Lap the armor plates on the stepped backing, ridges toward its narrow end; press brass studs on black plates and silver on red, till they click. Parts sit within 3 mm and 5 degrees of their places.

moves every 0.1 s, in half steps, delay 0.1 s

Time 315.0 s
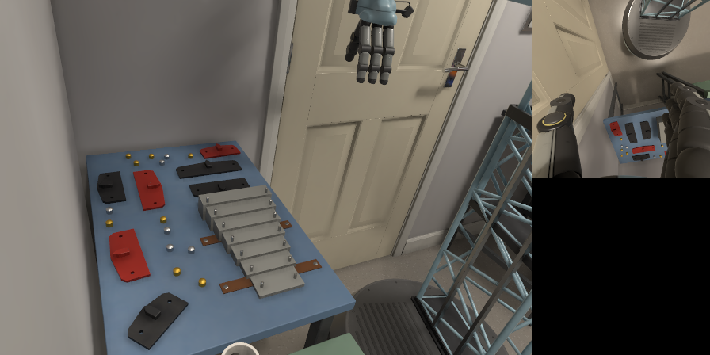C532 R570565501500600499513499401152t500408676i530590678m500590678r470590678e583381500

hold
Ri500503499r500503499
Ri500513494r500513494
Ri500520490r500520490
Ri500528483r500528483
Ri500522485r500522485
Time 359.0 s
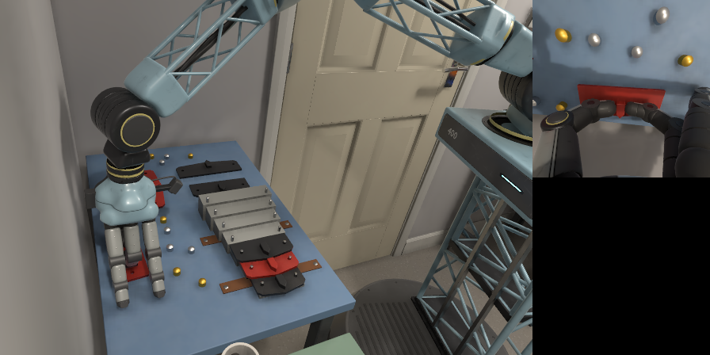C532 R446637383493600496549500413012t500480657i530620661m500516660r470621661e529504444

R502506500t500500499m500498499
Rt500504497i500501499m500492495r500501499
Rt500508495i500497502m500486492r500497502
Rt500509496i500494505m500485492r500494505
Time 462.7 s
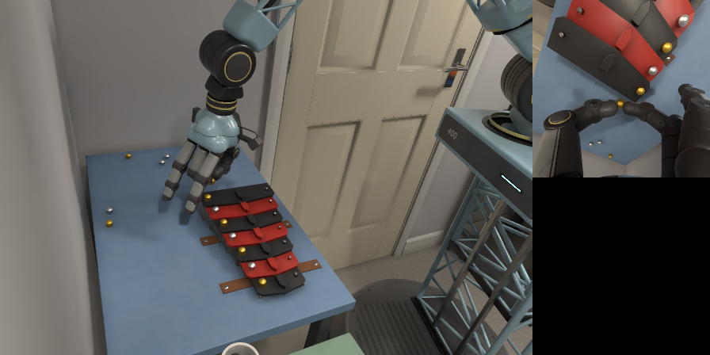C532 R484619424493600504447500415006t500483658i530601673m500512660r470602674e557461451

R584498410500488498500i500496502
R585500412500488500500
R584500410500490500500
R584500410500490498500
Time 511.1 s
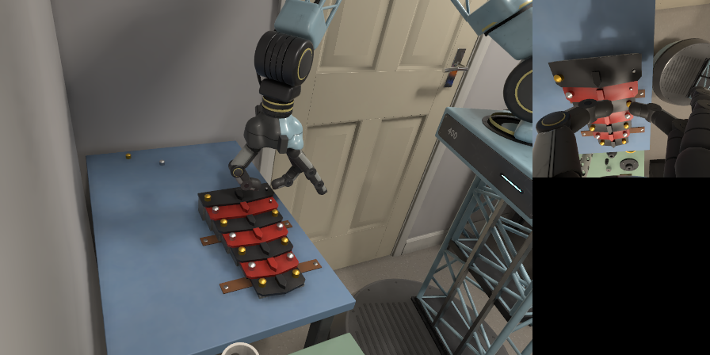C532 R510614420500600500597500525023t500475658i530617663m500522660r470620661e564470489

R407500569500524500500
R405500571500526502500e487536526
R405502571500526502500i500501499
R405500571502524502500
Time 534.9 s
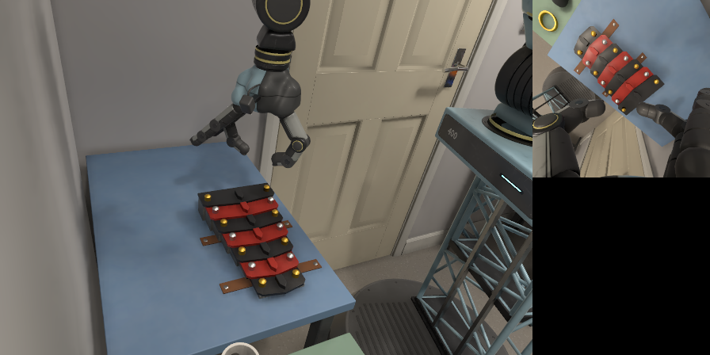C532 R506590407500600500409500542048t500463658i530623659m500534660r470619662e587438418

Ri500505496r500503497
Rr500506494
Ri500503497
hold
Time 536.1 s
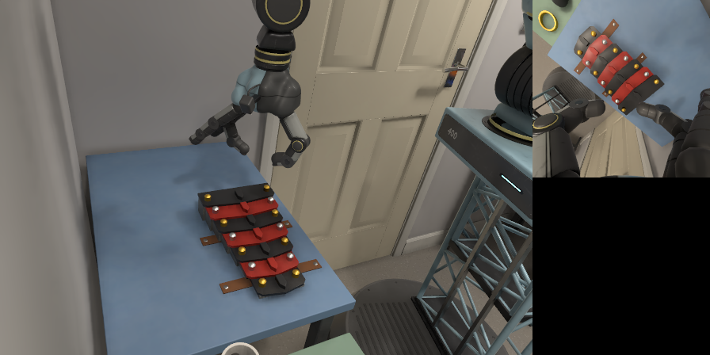C532 R506590407500600500409500542048t500463658i530625657m500534660r470619662e587438418

done
